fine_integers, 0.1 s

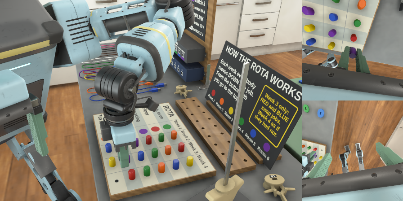R 492 -109 1044, 0 0 -100, 0 -100 0, 110. L 420 160 834, 0 1 -100, 87 -50 0, 16. Base. Camera 831 -164 1307, -60 62 -51, 72 69 -1
49227,-10882,104351,-31410,4,2,11000,41957,15985,83376,-27161,-15686,-58,1647,0,0,0

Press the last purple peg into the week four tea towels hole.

49233,-10858,104332,-31411,2,1,11000,40935,14458,82676,-27178,-15707,11,47,5,-3,-2
